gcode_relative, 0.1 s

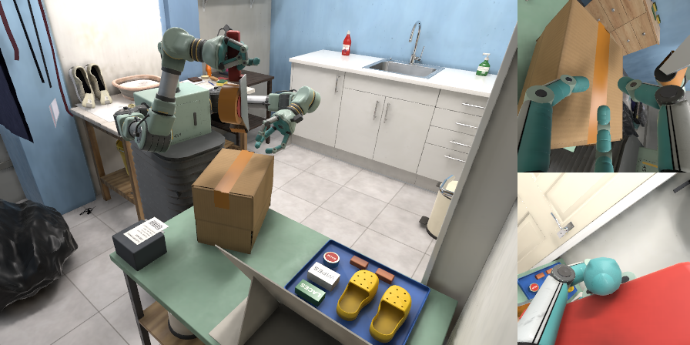R 648 -80 1358, 86 50 -10, 50 -77 41, 31, tips 0 2 136, -20 -13 89, 38 -22 77. L 589 -1 1073, -1 -89 -45, -1 -45 89, 40, tips 0 28 147, 25 -14 147, -24 -14 147. Base. Camera 1308 -697 1544, -63 60 -50, 68 73 1

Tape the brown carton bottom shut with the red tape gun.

T1 G91 G1 X-0.2 Y0.6 Z0.1 A0.0 B0.0 C0.0 S15.8
T2 G91 G1 X-0.1 Y0.5 Z0.1 A0.0 B0.0 C0.0 S40.2
